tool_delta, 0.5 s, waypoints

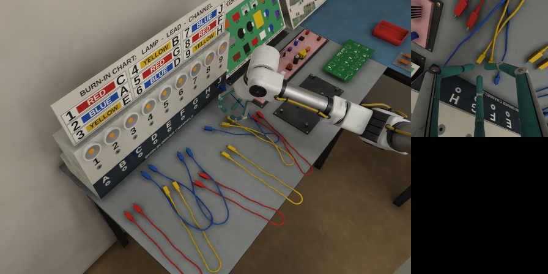R 95 900 747, -25 95 19, -60 0 -80, 24, tips 0 -19 199, 16 9 199, -15 9 199. Base. Camera 957, 1 82 58, 100 -1 0

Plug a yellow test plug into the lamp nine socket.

R506500512500500500501t500499500i500499499m500500500 B500500500
